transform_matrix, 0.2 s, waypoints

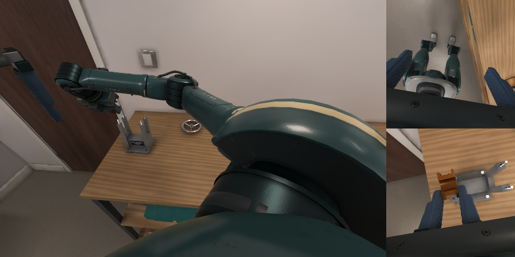R 630 -285 230, 26 -43 -86, -85 -52 0, 24. L 351 -32 445, 0 0 -100, 0 -100 0, 110. Base. Head -54 41. Camera 79 -68 571, 44 -61 -66, -81 -58 0
right matrix: 0.449 -0.855 0.260 0.630 -0.738 -0.519 -0.432 -0.285 0.504 0.002 -0.864 0.230; gripper: 0.024
left matrix: 1.000 0.000 0.000 0.351 0.000 -1.000 -0.001 -0.032 0.000 0.001 -1.000 0.445; gripper: 0.110
base: 0.000 0.000 0.000
head: -0.947 0.722

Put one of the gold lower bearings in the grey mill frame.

right matrix: 0.449 -0.855 0.260 0.630 -0.738 -0.519 -0.432 -0.286 0.504 0.002 -0.863 0.196; gripper: 0.008
left matrix: 1.000 0.001 0.000 0.351 0.001 -1.000 -0.001 -0.032 0.000 0.001 -1.000 0.444
base: 0.001 0.000 0.000
